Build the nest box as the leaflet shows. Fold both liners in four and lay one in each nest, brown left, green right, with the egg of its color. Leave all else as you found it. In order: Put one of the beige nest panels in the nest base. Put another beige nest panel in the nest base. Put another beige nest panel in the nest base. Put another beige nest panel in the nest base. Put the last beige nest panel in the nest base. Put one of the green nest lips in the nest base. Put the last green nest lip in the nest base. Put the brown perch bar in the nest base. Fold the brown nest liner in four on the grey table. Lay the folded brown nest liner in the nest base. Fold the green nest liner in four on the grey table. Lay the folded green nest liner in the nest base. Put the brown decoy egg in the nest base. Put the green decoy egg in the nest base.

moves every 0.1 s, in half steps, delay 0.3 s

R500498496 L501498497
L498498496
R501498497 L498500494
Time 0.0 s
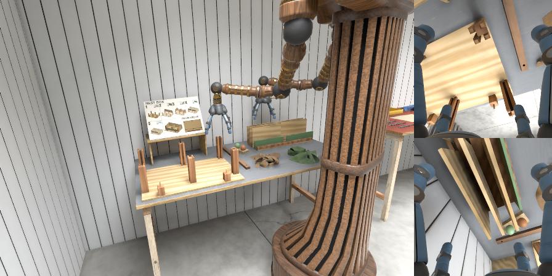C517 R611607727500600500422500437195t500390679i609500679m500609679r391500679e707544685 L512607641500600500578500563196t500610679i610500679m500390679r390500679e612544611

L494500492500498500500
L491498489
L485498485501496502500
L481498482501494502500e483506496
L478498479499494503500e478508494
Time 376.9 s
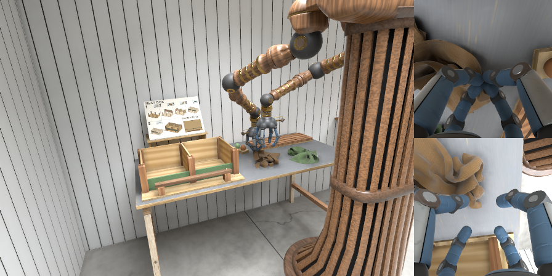C517 R587629609501600500442500418069t500455679i544500679m500544679r456500679e678519641 L579655655500600500405500532007t500513673i509497672m500487672r489502672e533525582

R482542499502496504500
R491542499501498502500
R494538500
R496528502
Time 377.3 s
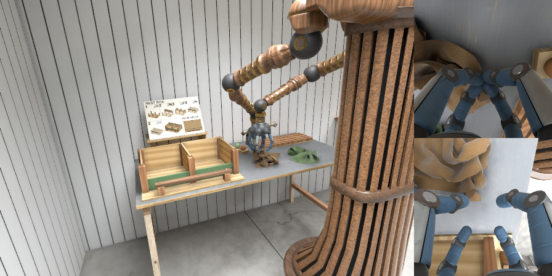C517 R578638608500600500452500412069t500455679i544500679m500544679r456500679e669524635 L579655655500600500405500532007t500513673i509497672m500487672r489502672e533525582

R499518498
R499510498
R501504497
hold
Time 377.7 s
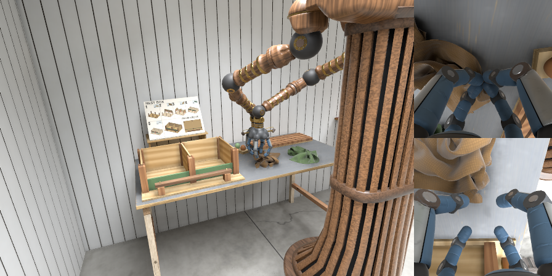C517 R576646609500600500452500412069t500455679i544500679m500544679r456500679e667529631 L579655655500600500405500532007t500513673i509497672m500487672r489502672e533525582

hold
R504500498t500505500i495500500m500495500r505500500
R502502499
R502504499t500505500m500495500
R500506500t500504499i494500498m500494498r505500499
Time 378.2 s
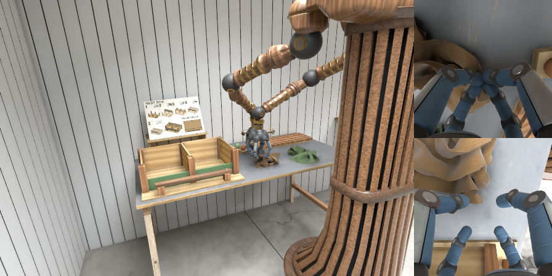C517 R575648609500600500452500412069t500455679i544500679m500544679r456500679e666530631 L579655655500600500405500532007t500513673i509497672m500487672r489502672e533525582

R500508500t500510496i485500494m500485494r514500495
R500510500t500501500i500501500m501500500r501500500
R502510499t500497501i505500502m500505502
R502508499t500495502r493500503
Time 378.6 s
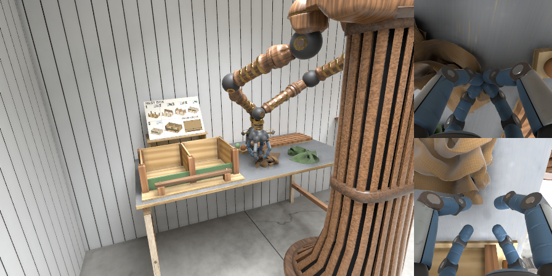C517 R575649609500600500452500412057t500461679i539500679m500538679r461500678e666531630 L579655655500600500405500532007t500513673i509497672m500487672r489502672e533525582

R500508500i503500501
R499508498
R499510498e488502492
R499510498
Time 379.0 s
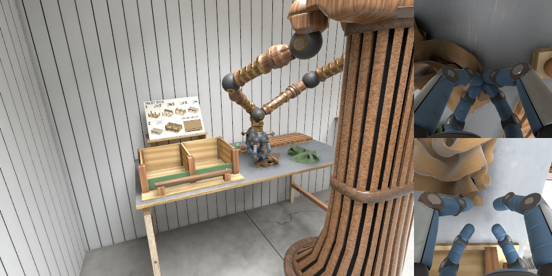C517 R575651609500600500452500412056t500462678i538500678m500538678r463500678e666532629 L579655655500600500405500532007t500513673i509497672m500487672r489502672e533525582

R500508500
R502508499
R502508499
R499510498
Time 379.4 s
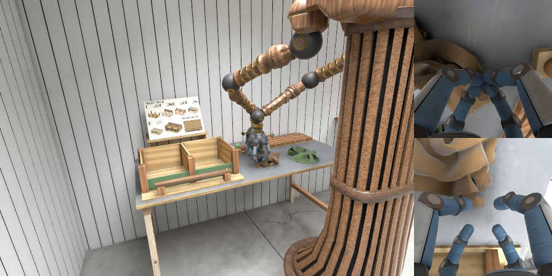C517 R574654609500600500452500412057t500461679i538500679m500539679r461500679e664533628 L579655655500600500405500532007t500513673i509497672m500487672r489502672e533525582

R500510500
R502508499
R500508500
R500508500
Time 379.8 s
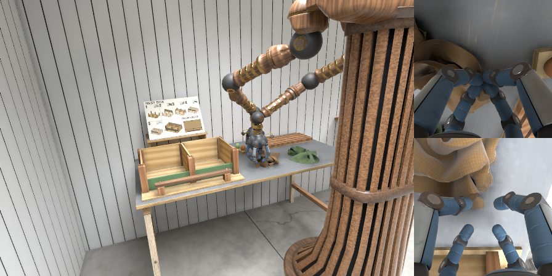C517 R574657609500600500452500412057t500461679i538500679m500539679r461500679e663535626 L579655655500600500405500532007t500513673i509497672m500487672r489502672e533525582

R500508500
R502510499
R502510499
R502510499
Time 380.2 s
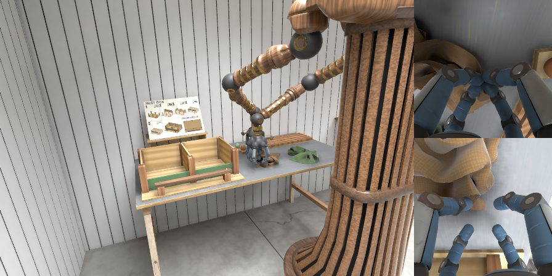C517 R573659610500600500452500412057t500461679i538500679m500539679r461500679e663536625 L579655655500600500405500532007t500513673i509497672m500487672r489502672e533525582

R502508499
R504508500
R503508501
R503510501
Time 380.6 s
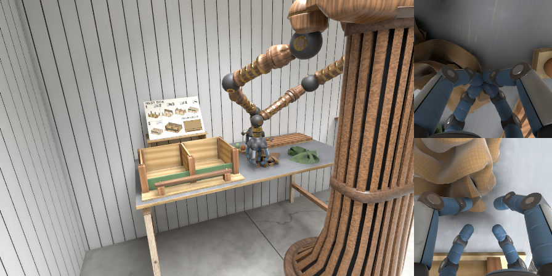C517 R573662610500600500452500412057t500461679i538500679m500539679r461500679e662538624 L579655655500600500405500532007t500513673i509497672m500487672r489502672e533525582

R504510500
R505508502
R504508500
R504510500
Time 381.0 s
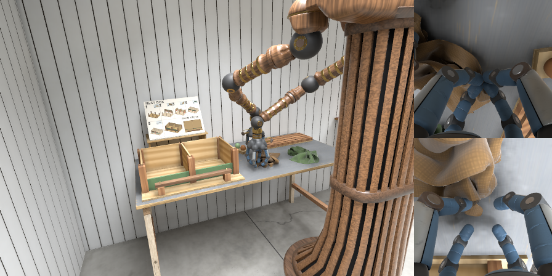C517 R573664610500600500452500412057t500461679i538500679m500539679r461500679e662539623 L579655655500600500405500532007t500513673i509497672m500487672r489502672e533525582

R504510500
R503506501
hold
hold
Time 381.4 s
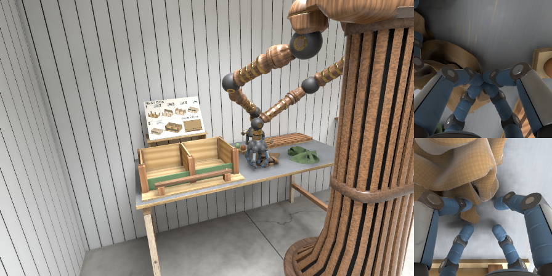C517 R574666611500600500452500412057t500461679i538500679m500539679r461500679e662540622 L579655655500600500405500532007t500513673i509497672m500487672r489502672e533525582

hold
R502500499
R502502499
R503502497
hold
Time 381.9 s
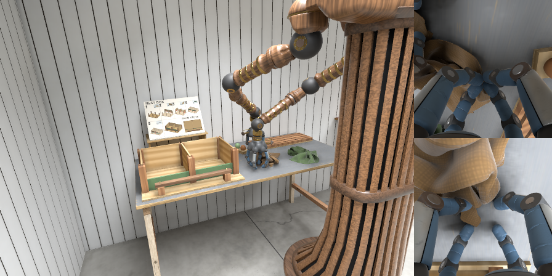C517 R574667611500600500452500412057t500461679i538500679m500539679r461500679e662541621 L579655655500600500405500532007t500513673i509497672m500487672r489502672e533525582

R504502498
Rt500499501
R503504497
hold
Rt500498501
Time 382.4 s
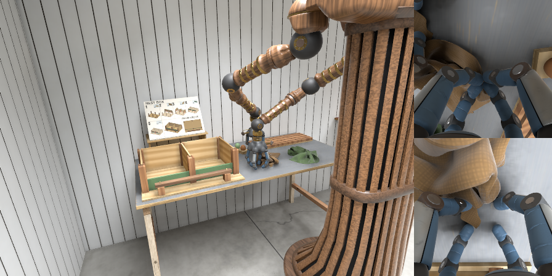C517 R574668611500600500452500412057t500462678i538500679m500539679r461500679e662541621 L579655655500600500405500532007t500513673i509497672m500487672r489502672e533525582

hold
Rt500498501
hold
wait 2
Rt500499501m500499500r501500500
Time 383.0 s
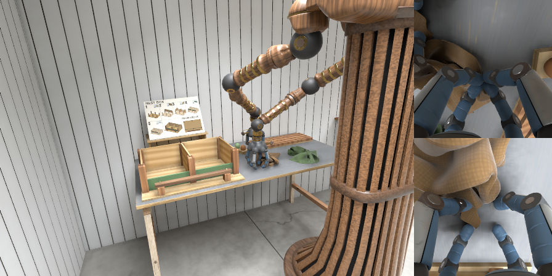C517 R574668611500600501452501412057t500462679i538500679m500539679r461500679e661541621 L579655655500600500405500532007t500513673i509497672m500487672r489502672e533525582

Rt500505498i492500497m500492497r509500497
Rt500511496i485500494m500484494r516500493
Rt500513495i482500493m500482493r519500492
Rt500511495i484500493m500484493r516500493
R502500499t500508497i489500496m500490496r511500496
R502502499t500501501i499500501m500499501r501500501
Rt500497503i505500504m500506504r495500504
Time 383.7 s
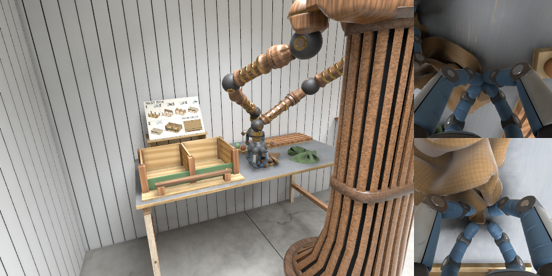C517 R574668611500600500452500412029t500474674i523500673m500523673r478500672e662542621 L579655655500600500405501532007t500513673i509497672m500487672r489502672e533525582

R504502498t500496504i508500505m500508505r492500505
Rt500495503i507500504m500507504r493500504
R504504498t500495503i505500503m500505503r494500503
Rt500494503i504500502m500504502r496500502
